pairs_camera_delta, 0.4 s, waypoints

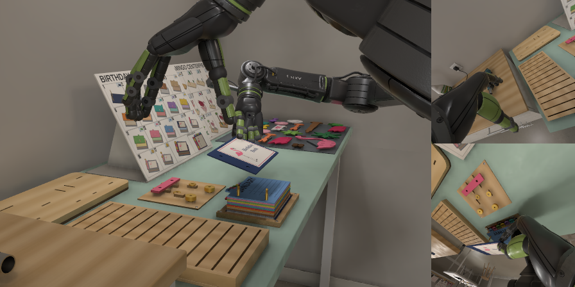R 55 -12 1034, -10 36 -93, -6 93 37, 0, tips 14 41 123, 17 52 125, 7 44 63, -10 42 56, -22 42 51. L -39 -40 565, -2 97 23, 96 8 -27, 96, tips 15 12 123, 21 -106 124, 4 -106 125, -13 -107 122, -28 -104 102. Base. Camera 331, 2 -97 -23

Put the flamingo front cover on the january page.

R: position x=+34 y=+27 z=+7 rotation rx=-5.4 ry=+3.4 rz=-13.9 thumb thumb_x=+5 thumb_y=+23 thumb_z=-11 index index_x=+5 index_y=-22 index_z=-12 middle middle_x=+0 middle_y=+1 middle_z=-1 ring ring_x=+0 ring_y=+0 ring_z=+0 little little_x=+0 little_y=+0 little_z=+0 | L: position x=+0 y=+0 z=+0 | base forward=+0 left=+0 turn_left=+0.0
